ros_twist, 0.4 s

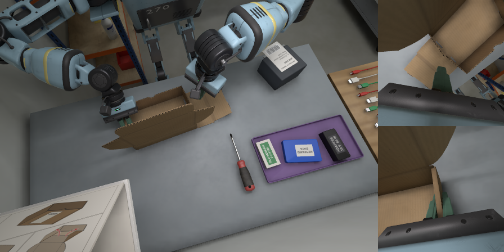R 543 -279 32, 68 3 -74, 5 -100 0, 9. L 514 -13 104, 0 -15 -99, -82 -57 8, 0. Base. Camera 807 -120 703, -32 6 -95, 30 95 -4

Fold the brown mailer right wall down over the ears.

right_twist: {linear: {x: 0.000, y: 0.000, z: 0.000}, angular: {x: 0.00, y: 0.00, z: 0.00}}
right_gripper: {position: 0.004}
left_twist: {linear: {x: 0.023, y: 0.179, z: -0.046}, angular: {x: -0.38, y: 0.11, z: 1.40}}
left_gripper: {position: 0.000}
cmd_vel: {linear: {x: 0.000, y: 0.000}, angular: {z: 0.000}}
